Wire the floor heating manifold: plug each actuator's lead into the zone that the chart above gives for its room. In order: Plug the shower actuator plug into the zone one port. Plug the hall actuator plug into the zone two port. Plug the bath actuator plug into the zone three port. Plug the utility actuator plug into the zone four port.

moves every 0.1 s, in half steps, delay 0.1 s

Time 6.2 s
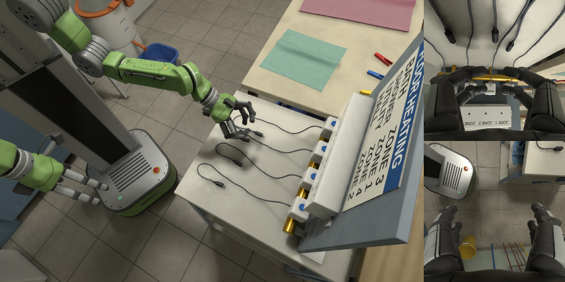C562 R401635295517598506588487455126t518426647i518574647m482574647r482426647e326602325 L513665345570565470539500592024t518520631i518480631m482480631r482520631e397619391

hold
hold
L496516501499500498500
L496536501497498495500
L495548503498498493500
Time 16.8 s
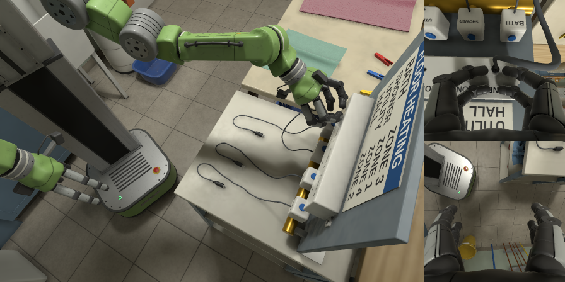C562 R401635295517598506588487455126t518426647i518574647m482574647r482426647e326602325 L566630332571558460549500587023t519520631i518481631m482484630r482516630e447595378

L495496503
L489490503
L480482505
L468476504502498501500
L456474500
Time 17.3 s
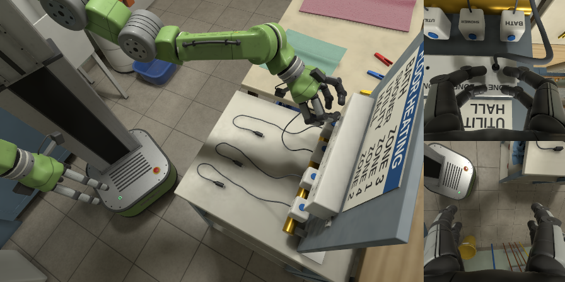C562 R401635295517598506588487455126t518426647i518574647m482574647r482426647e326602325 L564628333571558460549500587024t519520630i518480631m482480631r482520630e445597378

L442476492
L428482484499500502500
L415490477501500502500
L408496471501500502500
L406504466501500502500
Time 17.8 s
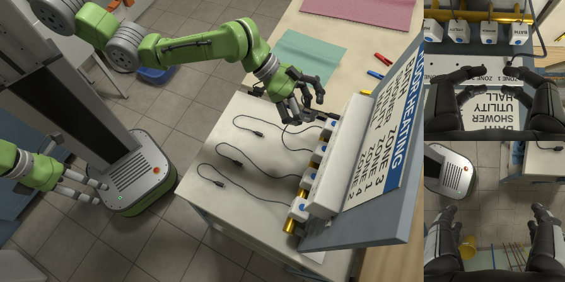C562 R401635295517598506588487455126t518426647i518574647m482574647r482426647e326602325 L547624330571559462548500588024t519520630i518480631m482480631r482520630e432604379

L406510464
L408516464499498502500
L411522463
L413530462501500502500
L414536464
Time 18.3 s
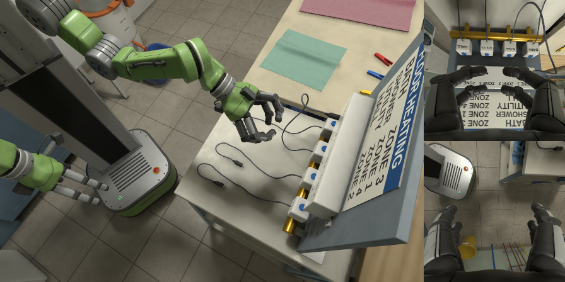C562 R401635295517598506588487455126t518426647i518574647m482574647r482426647e326602325 L522627320571560463547500588024t519520630i518480631m482480631r482520630e414612380

L416542465501500502500
L421546464
L427554465
L432562469499500502500
L442570476501500502500
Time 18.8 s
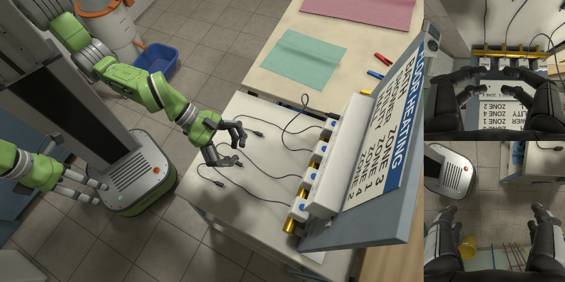C562 R401635295517598506588487455126t518426647i518574647m482574647r482426647e326602325 L500640310570562464546499589024t519520630i518480631m482480631r482520630e400616383

L452574478501500502500
L465572484
L479564492
L488552497499500502500
L494540498
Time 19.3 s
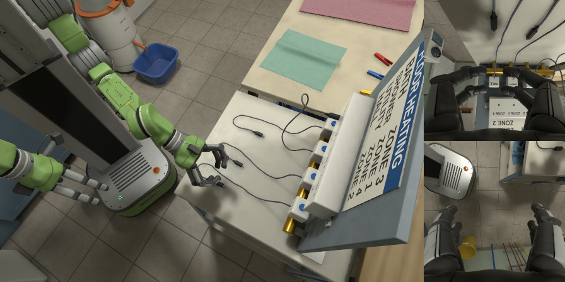C562 R401635295517598506588487455126t518426647i518574647m482574647r482426647e326602325 L489659305569563465546499589024t519520630i518480631m482480631r482520630e396619386

L496522499500500500500
hold
hold
hold
L497516503499498498500
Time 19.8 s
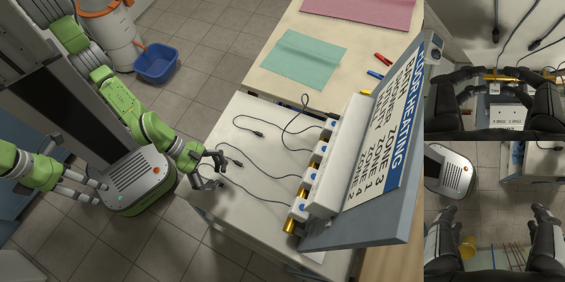C562 R401635295517598506588487455126t518426647i518574647m482574647r482426647e326602325 L489665305569564465546500589024t519520630i518480631m482480631r482520630e396619385

L495536505499498496500
L495550505497498495500
L495552503496498493500
L495546503496498493500
L495538503497498495500
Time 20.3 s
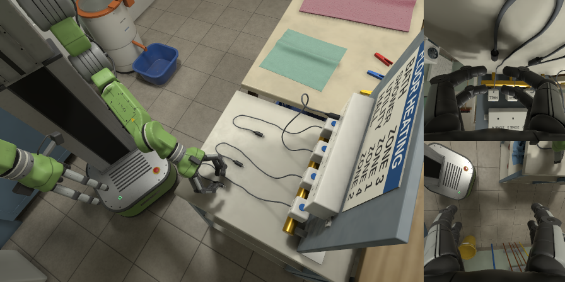C562 R401635295517598506588487455126t518426647i518574647m482574647r482426647e326602325 L488677305572560465544500590024t519520630i518480631m482480631r482520630e395620385

L498526501
L498516501499498498500
L498506501
hold
hold
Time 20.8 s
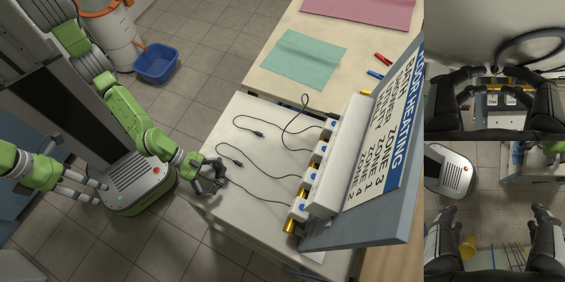C562 R401635295517598506588487455126t518426647i518574647m482574647r482426647e326602325 L488682306574558465542500591024t519520630i518480631m482480631r482520630e396621384

hold
hold
L499500502
L501500502
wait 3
L496498499
L495498496
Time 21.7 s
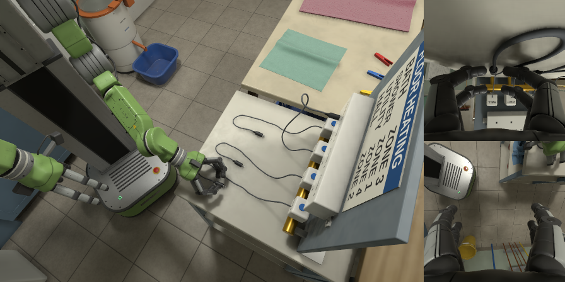C562 R401635295517598506588487455126t518426647i518574647m482574647r482426647e326602325 L488682306574558466542500591024t519520630i518480631m482480631r482520630e396621384

hold
hold
hold
Lt500494500i500505500m500505500r500495500
hold
Li500505500m500505500
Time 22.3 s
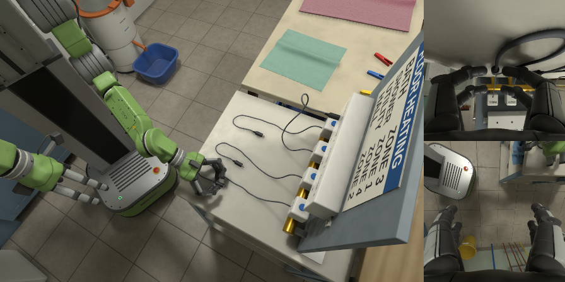C562 R401635295517598506588487455126t518426647i518574647m482574647r482426647e326602325 L488682305574558466542500591019t519517631i518482631m482482631r482517630e396621384

Lt499497500i500506499m500505500r500495500
Li500506499m500505500r500495500
Lt500497500i500505500m500505500r500495500
Lt500497500i500505500m500505500r500495500
Lt500501500i500499500m500505500r500495500
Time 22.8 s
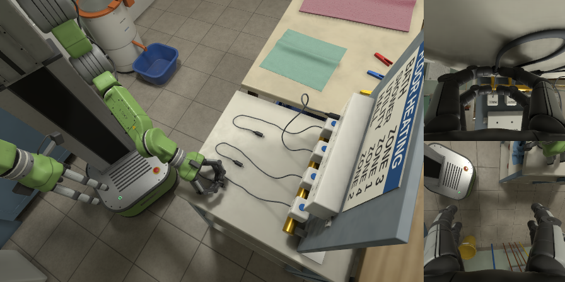C562 R401635295517598506588487455126t518426647i518574647m482574647r482426647e326602325 L488682305574558466542500591008t518513631i518489631m482490631r482510630e396621384

Li500500499m500505500r500495500
Lt500497498i500504497m500503498r500498498
Lt500492496i500512494m500509494r500492494
Lt500488493i500518490m500514489r500486490
Lt500486491i500520487m500516488r500484489
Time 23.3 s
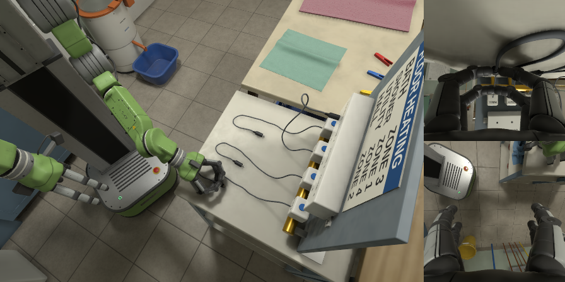C562 R401635295517598506588487455126t518426647i518574647m482574647r482426647e326602325 L488682305574558466542500591008t518513631i518489631m482495629r482506629e396621384

Li500520487m500515490
hold
Lr500485491
hold
L499488502
L499470502
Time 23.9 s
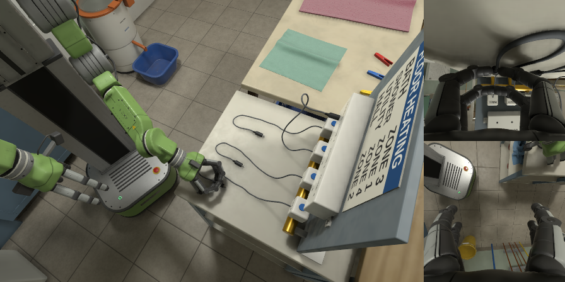C562 R401635295517598506588487455126t518426647i518574647m482574647r482426647e326602325 L488682305574558466542500591007t518513632i518489631m482495629r482505629e396621384

L501450502500502500500
L503434503
L509422507
L518410511
L527404516500502500500
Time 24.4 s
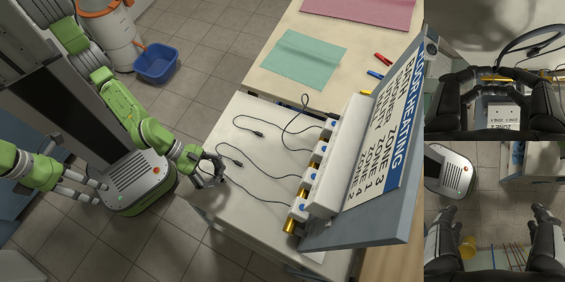C562 R401635295517598506588487455126t518426647i518574647m482574647r482426647e326602325 L489665307573558465543500590007t518513632i518489631m482495629r482505629e394620387

L536404520
L547408525500502500500
L556414530
L564422532
L572430532501502498500
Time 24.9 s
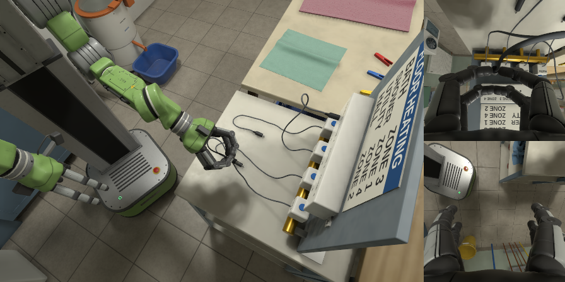C562 R401635295517598506588487455126t518426647i518574647m482574647r482426647e326602325 L500643312573558463545500589007t518513632i518489631m482495629r482505629e397617386

L580440532
L588450535500502500500
L593460532
L597472525500502500500
L595484518
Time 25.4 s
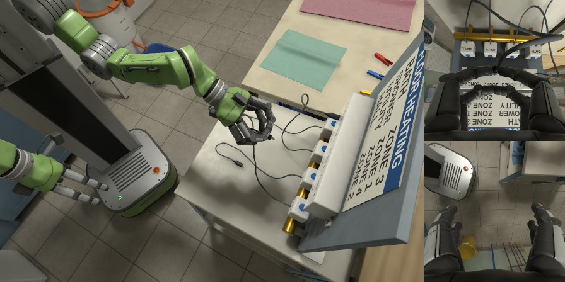C562 R401635295517598506588487455126t518426647i518574647m482574647r482426647e326602325 L524628321572558462547500588007t518513632i518489631m482495629r482505629e413612380

L589496508
L577504498500502500500
L562508492
L547510488
L531510486
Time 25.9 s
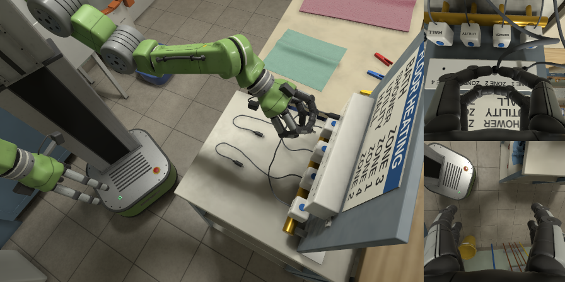C562 R401635295517598506588487455126t518426647i518574647m482574647r482426647e326602325 L548627322571558460549500587007t518513632i518489631m482495629r482505629e432603376

L515506490
L502502494
hold
hold
hold
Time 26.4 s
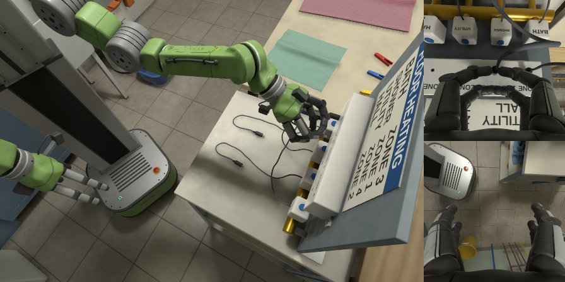C562 R401635295517598506588487455126t518426647i518574647m482574647r482426647e326602325 L553629320571558461548500587007t518513632i518489631m482495629r482505629e437600374

hold
hold
L496496499
hold
L496498499
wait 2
L502498499499502498500
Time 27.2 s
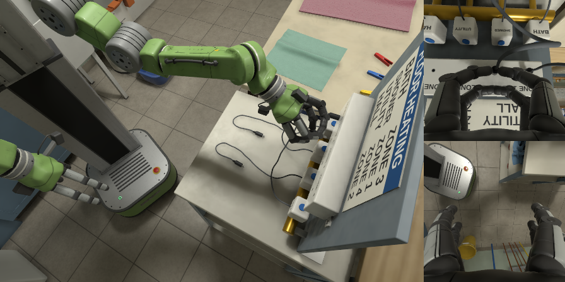C562 R401635295517598506588487455126t518426647i518574647m482574647r482426647e326602325 L553629320571558461548500587007t518513632i518489631m482495629r482505629e437600374

L509500498
L511500497
L510500494
L508496494
L504496493
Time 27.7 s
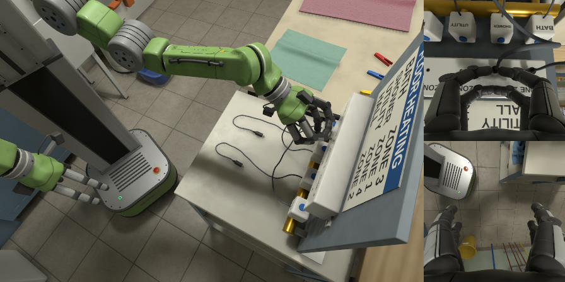C562 R401635295517598506588487455126t518426647i518574647m482574647r482426647e326602325 L556630318571557460549500587007t518513631i518490631m482495629r482505629e439599373

hold
L501496496
hold
hold
hold
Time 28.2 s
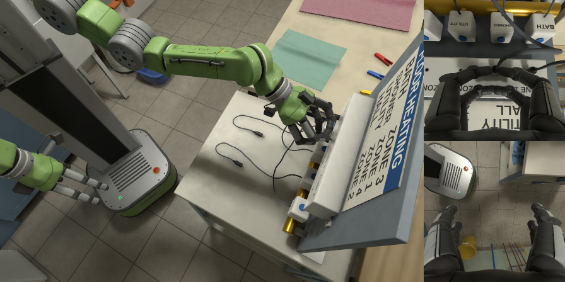C562 R401635296517598506588487455126t518426647i518574647m482574647r482426647e326602325 L556630318571558460549500587007t518513632i518490631m482495629r482505629e440598373

L501498496
L502498494
L504498493
L508498492
L513496489
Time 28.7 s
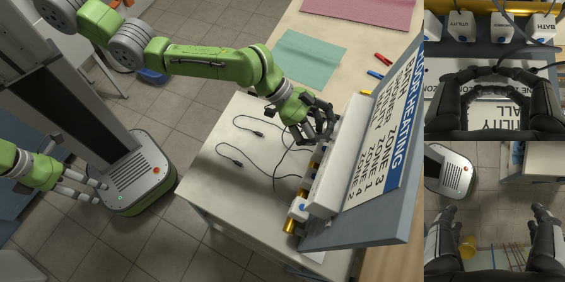C562 R401635296517598506588487455126t518426647i518574647m482574647r482426647e326602325 L556630318571558460549500587007t518513632i518490631m482495629r482505629e440597372

L515494490
L515494490
hold
hold
hold
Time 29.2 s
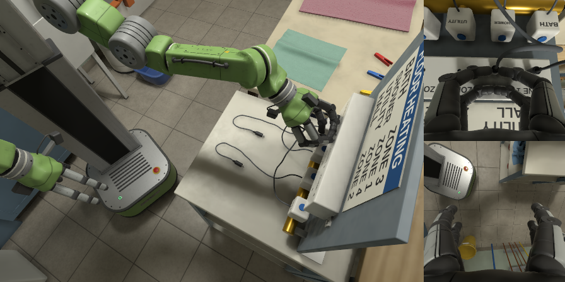C562 R400635296517598506588487455126t518426647i518574647m482574647r482426647e326602325 L558630317571558460549500587008t518513631i518489631m482495629r482505629e442596371

hold
L501496498
L494496500
L491496502
Li499521486r500485490
hold
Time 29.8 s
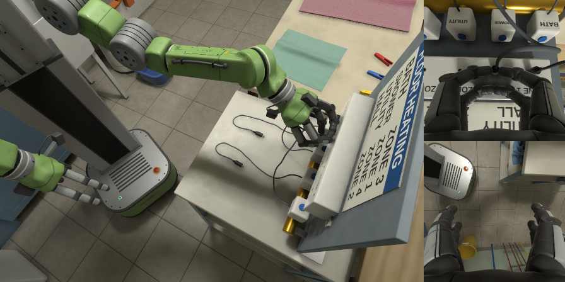C562 R401635295517598506588487455126t518426647i518574647m482574647r482426647e326602325 L557630317571558460549500587007t518513631i518489631m482495629r482505629e441597372

L494496500
Lt500489494i499516490m500512493r500489493
Lt500496498i500506497m500505498r500496498
L498498499t500501500i500499500m500499500r500501500
Li500498500
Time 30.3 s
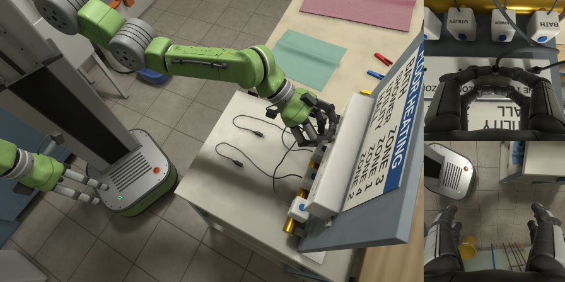C562 R401635295517598506588487455126t518426647i518574647m482574647r482426647e326602325 L557630317571557460549500587007t518513632i518490632m482494630r482506629e441597372

Lt500503500i500497500m500498500r500501500
Lt500503500i500497500m500498500r500502500
Lt500505499i500495499m500492500r500508500
Lt500506499i500492499m500489500r500512500
Lt500504499i500494499r500510501
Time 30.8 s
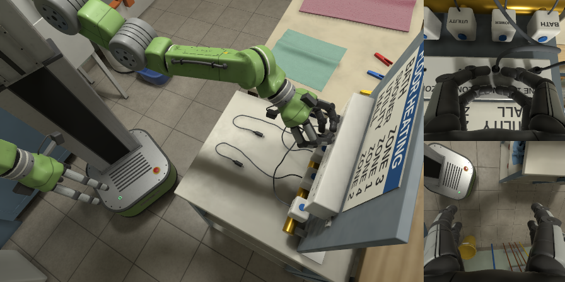C562 R401635295517598506588487455126t518426647i518574647m482574647r482426647e326602325 L557630317571557460549500587017t518518631i518485631m482488630r482511629e441597372

Lm500494501
Lt501500500r500503501
L493492502
L488486507t500499500
L479478515499502502500
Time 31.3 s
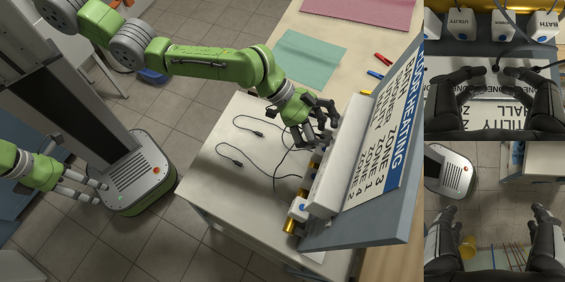C562 R401635295517598506588487455126t518426647i518574647m482574647r482426647e326602325 L557629317571557460549500587024t519521631i518480631m482481631r482520630e441597372

L467474522501502502500
L458472532
L449478544501500502500
L441492556503502505500
L434510565
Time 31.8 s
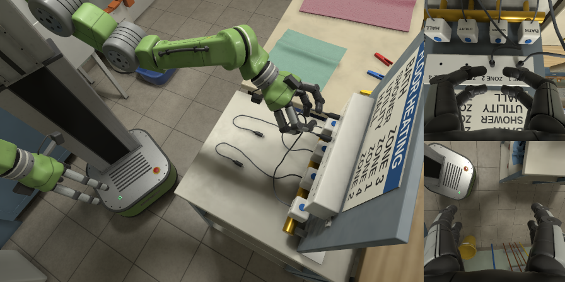C562 R401635295517598506588487455126t518426647i518574647m482574647r482426647e326602325 L546623326570559460550500587024t518520630i518480631m482481631r482520631e433602377

L436530567501502502500
L441548565501502502500
L449564558503502505500
L455576550
L464582540501500502500
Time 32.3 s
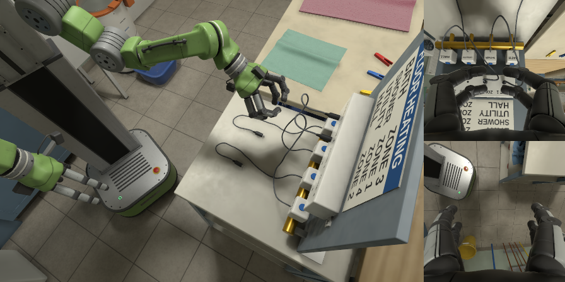C562 R401635296517598506588487455126t518426647i518574647m482574647r482426647e326602325 L531636343567562460552500586024t518520630i518480631m482481631r482520631e417611386

L471588529501500502500
L480584521
L488576515502500501500
L492562508
L493548502
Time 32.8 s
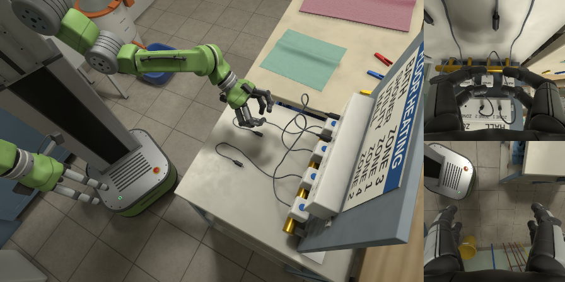C562 R401635295517598506588487455126t518426647i518574647m482574647r482426647e326602325 L525659349566564460552500585024t518520630i518480631m482481631r482520631e409616390

L496530501500500500500
L496512501
L498500501
hold
hold
L496518501498500499500
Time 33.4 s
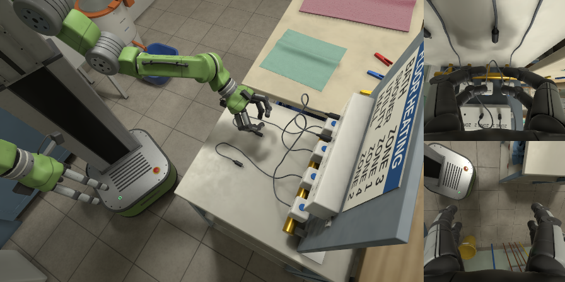C562 R401635295517598506588487455126t518426647i518574647m482574647r482426647e326602325 L525665350566564460552500585024t518520630i518480631m482481631r482520631e409617390

L496538501497500497500
L495550503497500495500
L495552503496500493500
L493548502496500493500
L495536503
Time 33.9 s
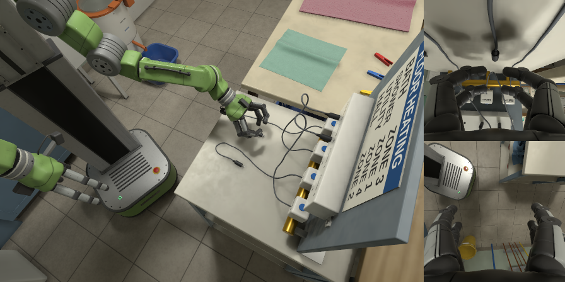C562 R401635295517598506588487455126t518426647i518574647m482574647r482426647e326602325 L525677350568560458552501585024t518520630i518480631m482481631r482520631e409618390

L496526501499500496500
L498516501
L496508501
L498500501498500499500
hold
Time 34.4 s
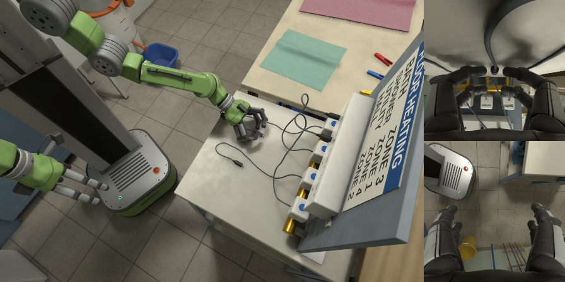C562 R401635295517598506588487455126t518426647i518574647m482574647r482426647e326602325 L524682350569558457552500585024t518520630i518480631m482481631r482520631e409619390

hold
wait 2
Lt500495500i500505500m500505500r500495500
L498498499
Lt500496500i500505500m500505500r500495500
Lt500497500i500505500m500505500r500495500
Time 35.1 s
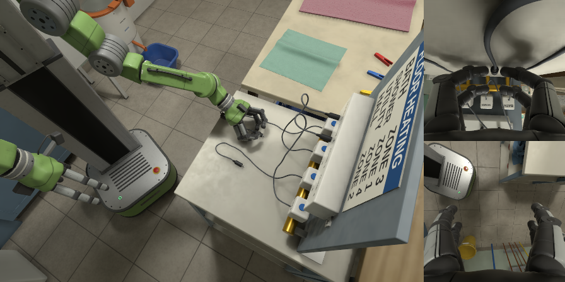C562 R401635295517598506588487455126t518426647i518574647m482574647r482426647e326602325 L524682350569558457552500585015t518516630i518484631m482484631r482516631e410619390

Li500505500m500505500r500495500
Lt500497500i500505500m500505500r500495500
Lt500497500i500505500m500505500r500495500
Lt500501500i500501500m500505500r500495500
Li500500499m500505500r500495500
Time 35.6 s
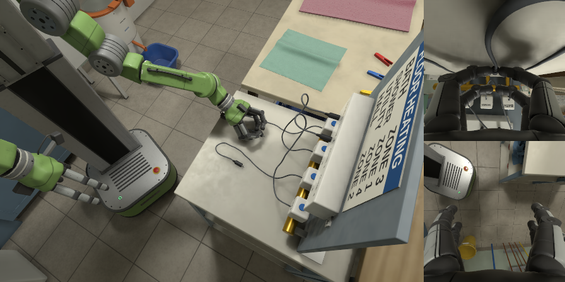C562 R401635295517598506588487455126t518426647i518574647m482574647r482426647e326602325 L524682350569558457552500585008t518513631i518489632m482491631r482509631e410619390

Lt500497498i500505497m500503498r500497498
Lt500491496i500512493m500510493r500491493
Lt500487493i500518489m500515488r500485488
Lt500486492i500520487m500516488r500484489
Li500521487
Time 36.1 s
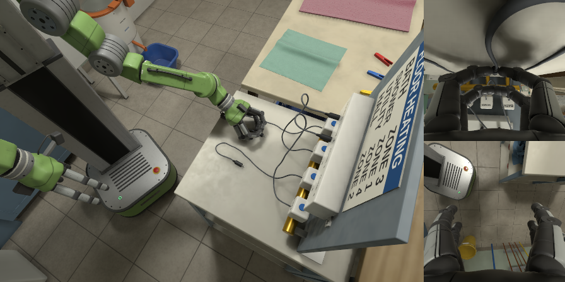C562 R401635295517598506588487455126t518426647i518574647m482574647r482426647e326602325 L524682350569558457552500585008t518513631i518489631m482495629r482506628e410619390

hold
Lm500516490
Lt501486491
L498488499
L498470499
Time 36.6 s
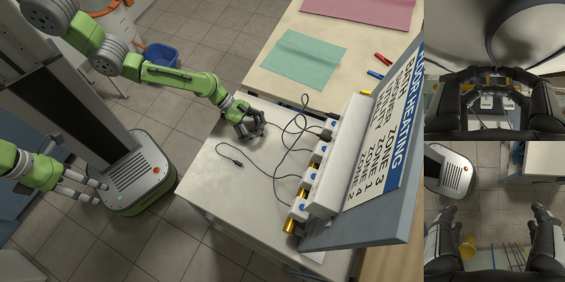C562 R401635295517598506588487455126t518426647i518574647m482574647r482426647e326602325 L524681350569558457552500585007t519513632i518490632m482495629r482506629e409619390

L499450498
L497436497
L496420491500498500500
L498408485
L500402479
